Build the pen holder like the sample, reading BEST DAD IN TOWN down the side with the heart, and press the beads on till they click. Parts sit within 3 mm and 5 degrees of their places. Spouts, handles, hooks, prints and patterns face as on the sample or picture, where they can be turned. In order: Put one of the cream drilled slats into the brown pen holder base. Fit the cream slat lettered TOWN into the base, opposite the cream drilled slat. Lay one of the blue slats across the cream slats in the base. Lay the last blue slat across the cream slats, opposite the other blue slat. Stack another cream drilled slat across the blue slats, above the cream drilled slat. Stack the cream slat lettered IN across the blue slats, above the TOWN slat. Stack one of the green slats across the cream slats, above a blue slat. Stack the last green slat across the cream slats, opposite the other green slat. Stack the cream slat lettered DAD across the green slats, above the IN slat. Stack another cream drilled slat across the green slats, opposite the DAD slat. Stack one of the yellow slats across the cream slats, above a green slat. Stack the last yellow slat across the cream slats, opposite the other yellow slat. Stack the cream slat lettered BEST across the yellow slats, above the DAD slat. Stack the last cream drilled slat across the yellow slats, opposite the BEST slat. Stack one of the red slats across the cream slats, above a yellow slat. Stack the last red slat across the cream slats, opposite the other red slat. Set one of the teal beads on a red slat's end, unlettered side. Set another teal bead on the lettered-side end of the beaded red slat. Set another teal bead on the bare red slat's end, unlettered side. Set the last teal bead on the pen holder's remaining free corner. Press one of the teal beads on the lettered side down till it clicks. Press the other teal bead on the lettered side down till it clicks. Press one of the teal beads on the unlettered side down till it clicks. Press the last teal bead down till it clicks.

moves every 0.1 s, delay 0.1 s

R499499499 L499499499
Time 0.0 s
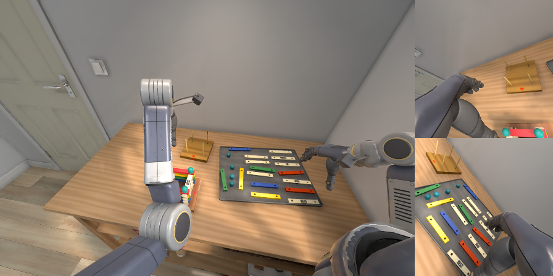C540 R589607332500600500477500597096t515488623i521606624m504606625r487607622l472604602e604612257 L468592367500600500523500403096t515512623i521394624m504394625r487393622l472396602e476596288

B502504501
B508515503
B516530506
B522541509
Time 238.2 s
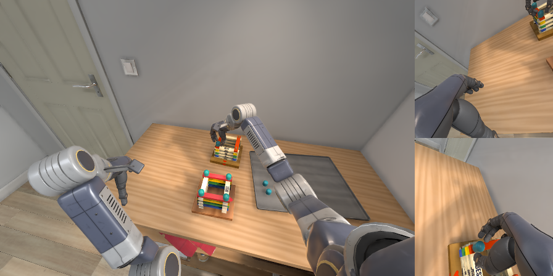C540 R514624394500600500443500582029t515525624i524569626m507569625r490540566l478540558e564605313 L439607323500600500511500401096t515512623i521394624m504394625r487393622l472396602e469620271

R523473481l501500501
R535490472
R541504468
R540511468
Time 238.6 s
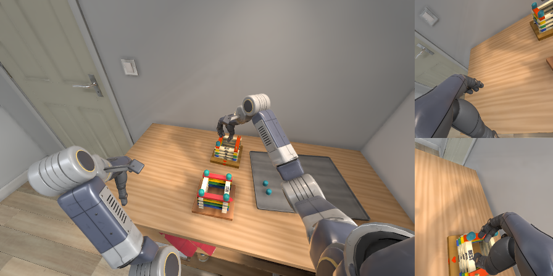C540 R526615386500600501443499582029t515525624i524569626m507569625r490540566l479540559e572609307 L439607323500600500511500401096t515512623i521394624m504394625r487393622l472396602e469620272

R538518469
R536523471e515523467
R535527472
R534528473
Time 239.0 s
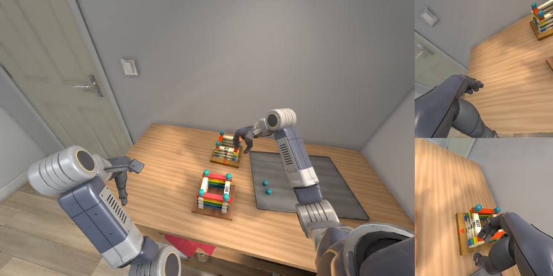C540 R542623373500600501443499582029t515525624i524569626m507569625r490540566l479540559e578620292 L439607323500600500511500401096t515512623i521394624m504394625r487393622l472396602e469620272

R533529473
R533529473
R532529474
R530526476
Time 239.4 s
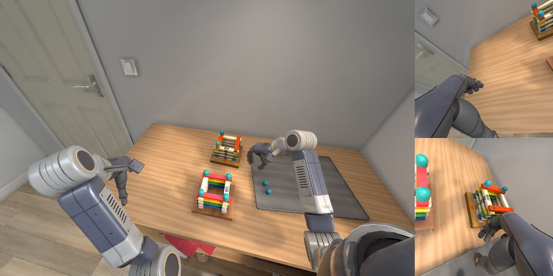C540 R557636361500600501443499582029t515525624i524569626m507569625r490540566l479540559e577629276 L439607323500600500511500401096t515512623i521394624m504394625r487393622l472396602e469620272

R523520481
R514512487
R506505494
R501501498
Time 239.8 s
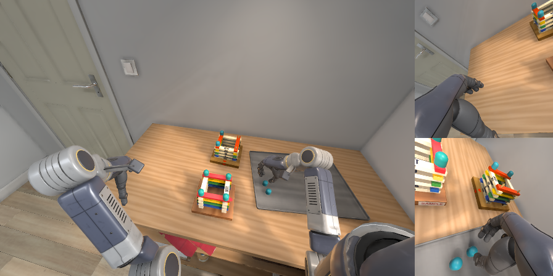C540 R565644354500600500443499582029t515525624i524569626m507569625r490540566l479540559e574632269 L439607323500600500511500401096t515512623i521394624m504394625r487393622l472396602e469620272

hold
hold
R500504499
R500509499
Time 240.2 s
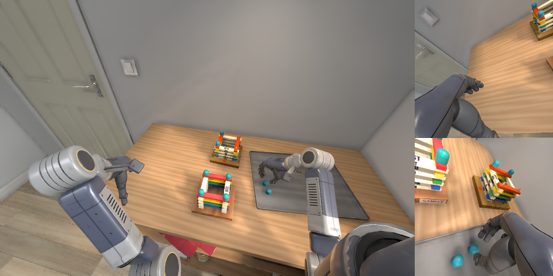C540 R566645354500600500443500582029t515525624i524569626m507569625r490540566l479540559e574632269 L439607323500600500511500401096t515512623i521394624m504394625r487393622l472396602e469620272

R499513499
R499514499
R499512499
R500508499
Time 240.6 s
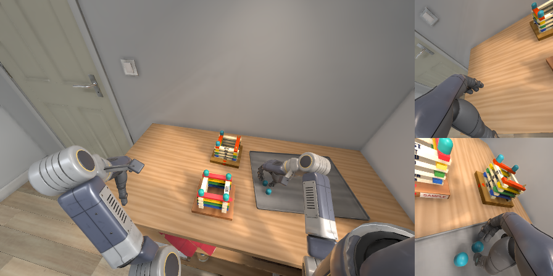C540 R566651354500600500443500582029t515525624i524569626m507569625r490540566l479540559e571633267 L439607323500600500511500401096t515512623i521394624m504394625r487393622l472396602e469620272

hold
hold
R499499499
Rt500503501i500494500m500495500
hold
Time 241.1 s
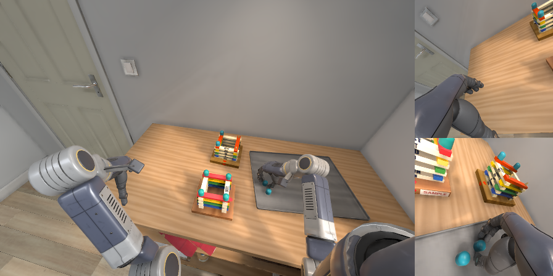C540 R566652355500600500443500582027t515526624i524567626m507567625r490540566l479540559e571634267 L439607323500600500511500401096t515512623i521394624m504394625r487393622l472396602e469620272

Rt500504500i500494500m500495500
Rt500505500i500496500m500496500
Rt500505500
Rt500507498i499496499m499498499r500500499l500500499
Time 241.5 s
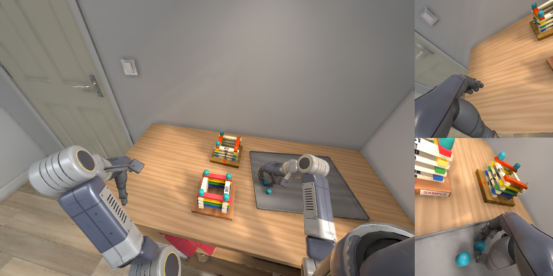C540 R566652355500600500443500582017t515530625i524562626m507562625r490540566l479540559e571634267 L439607323500600500511500401096t515512623i521394624m504394625r487393622l472396602e469620272

Rt501514495i498493497m499495497r500500497l500500497
Rt502517494i498490496m499493496
Rm500493497r500500497l501500497
Ri499489497r500500497
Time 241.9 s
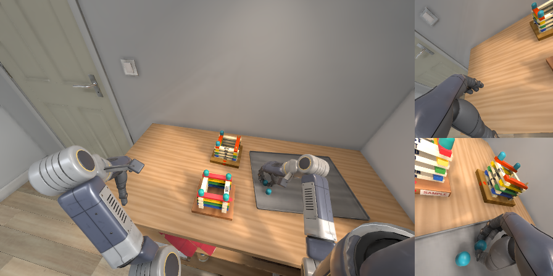C540 R566652355500600500443500582014t515533624i524562625m506560624r490540563l479540556e571634267 L439607323500600500511500401096t515512623i521394624m504394625r487393622l472396602e469620272

Rt502516495r500500497l500500498
Rr500500497l500500498
Rr500500497l500500498
R499495499
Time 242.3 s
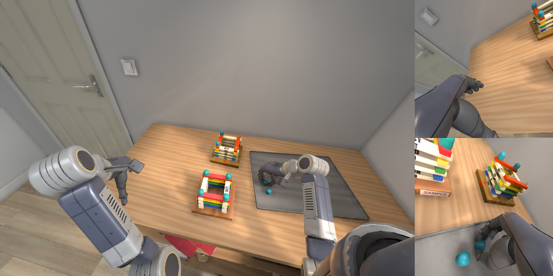C540 R566652355500600500443500582013t515533624i525561626m506560624r490540559l479540554e571634267 L439607323500600500511500401096t515512623i521394624m504394625r487393622l472396602e469620272

R499488499i497490496r500501498l500501498
R498476503
R495465510e520486521
R490463521r499501499l500501499
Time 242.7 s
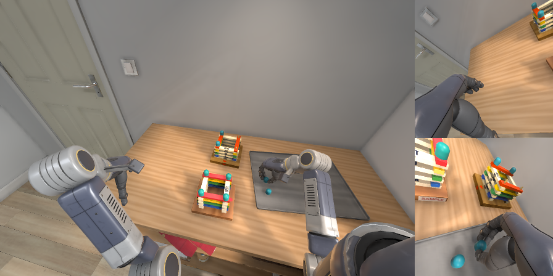C540 R565643357500600500443500582014t515532624i523561625m506560624r490541558l479541552e576631272 L439607323500600500511500401096t515512623i521394624m504394625r487393622l472396602e469620272

R484469532
R481475540
R480477542r500501499
R480478542
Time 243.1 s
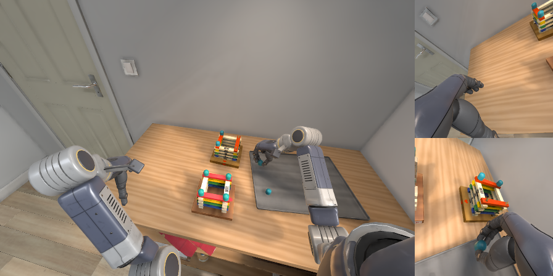C540 R558631373500600499443500582014t515532624i523561625m506560624r490541557l478542551e581620289 L439607323500600500511500401096t515512623i521394624m504394625r487393622l472396602e469620272

R480478541
R480479542
R480480543
R480484543
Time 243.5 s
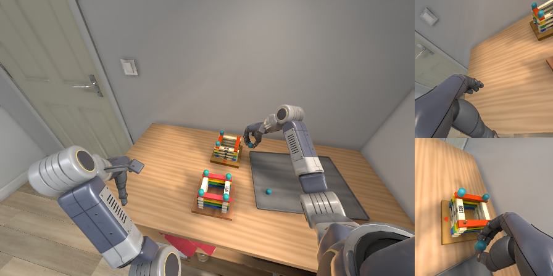C540 R549622392500600499443500582014t515532624i523561625m506560624r490542556l478542551e578607306 L439607323500600500511500401096t515512623i521394624m504394625r487393622l472396602e469620272

R481489542
R484494536
R488497525
R493499513
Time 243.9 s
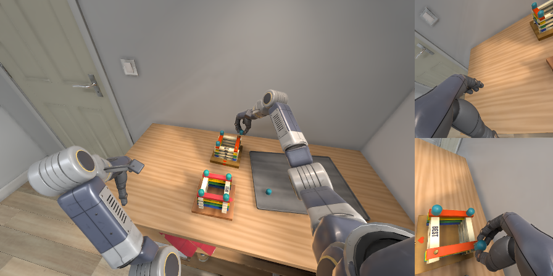C540 R543619408500600499443500582014t515532624i523561625m506560624r490542556l478542551e570594317 L439607323500600500511500401096t515512623i521394624m504394625r487393622l472396602e469620271

R498500504t502513496i499491497m500496499r500501499
Rt502510497i499492498m500498500
Ri499492497
Rm500497499
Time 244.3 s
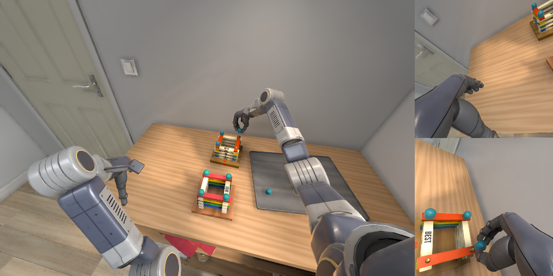C540 R542619410500600500443500582014t515532624i524562625m506561625r490543556l478542551e569593317 L439607323500600500511500401096t515512623i521394624m504394625r487393622l472396602e469620271

R500502499m500496498
R499508499
R499511498e501502499
R499510498t502512497
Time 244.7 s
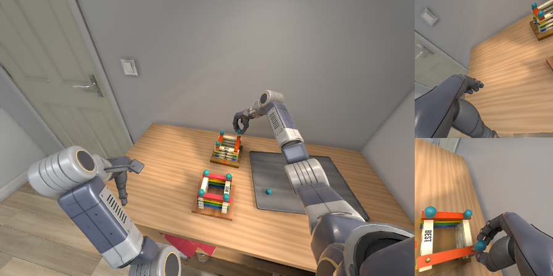C540 R542623409500600500443500582014t515532624i524561625m506560624r490543556l478542551e570595317 L439607323500600500511500401096t515512623i521394624m504394625r487393622l472396602e469620271

R500507499t502512496
R499506499i498491497
R499504499
R499503498
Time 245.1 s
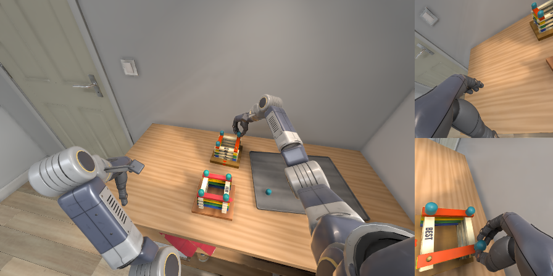C540 R542626410500600500443500582014t515532624i524561625m506560624r490543556l478542551e570596316 L439607323500600500511500401096t515512623i521394624m504394625r487393622l472396602e469620271

R499502498
hold
hold
hold
R499502499
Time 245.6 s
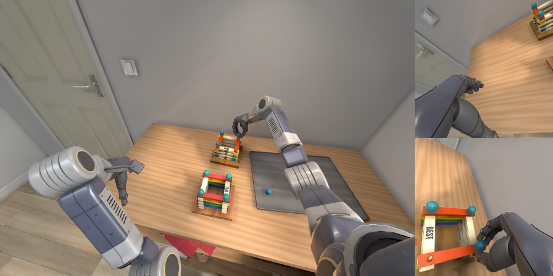C540 R542627410500600500443500582014t515532623i524561625m506560624r490543556l478542551e570596316 L439607323500600500511500401096t515512623i521394624m504394625r487393622l472396602e469620271

R499504499
R499504498
R500502498t502509497i499493498m500497499
R500501498t501503500i500498500m500499500
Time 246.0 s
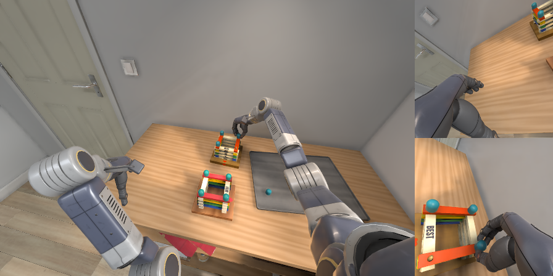C540 R542629410500600500443500582014t515532623i524561625m506560624r490543556l478542551e569597316 L439607323500600500511500401096t515512623i521394624m504394625r487393622l472396602e469620271

Rt500499500i500501500m500501500
Rt500498500i500502500m500502500
Rt500497500i500503500m500504500
Rt500496500i500504500m500504500
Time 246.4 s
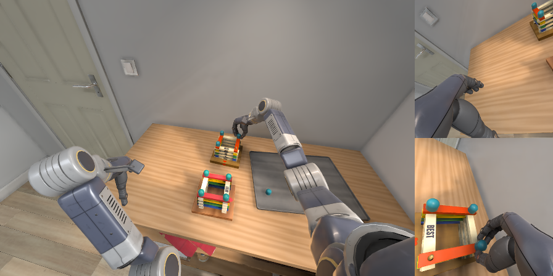C540 R542629409500600500443500582019t515530624i524564625m506563625r490543556l478542551e569597315 L439607323500600500511500401096t515512623i521394624m504394625r487393622l472396602e469620271

Rt500497500i500504500m500504500r500500501l500500501
Rt500497500m500503500r500499504l500499504
Ri500502500m500503500r500497505l500499503
Rm500502501r500498506l501498505
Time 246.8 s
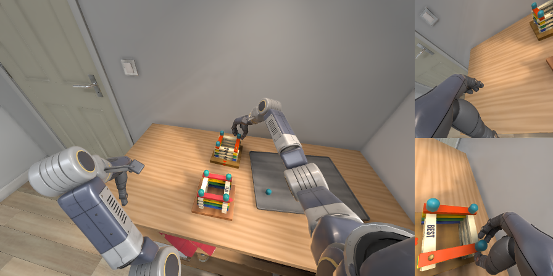C540 R542629409500600500443500582027t515526624i524568625m506567625r490541559l478541554e569597315 L439607323500600500511500401096t515512623i521394624m504394625r487393622l472396602e469620271

Rr500500504l500500503
R499499499r500500504l500500503
Rr500500502
Rr500500502
